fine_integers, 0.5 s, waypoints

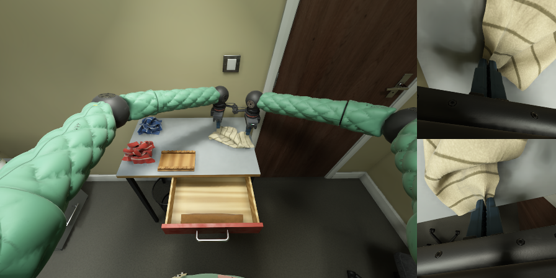R 832 -220 851, 0 0 -100, 100 0 0, 3. L 902 -61 835, 0 0 -100, -98 21 0, 2. Base. Head 0 46. Camera 149 -3 1516, 69 0 -73, 0 -100 0
83152,-22019,85109,-22232,-22184,-28,341,90241,-6092,83545,19682,-24483,11,238,0,0,0,-5,8004

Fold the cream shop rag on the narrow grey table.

84597,-21774,90086,-22229,-22188,-29,268,88636,-2262,89594,21433,-22977,-17,220,-4,0,2,5,7998
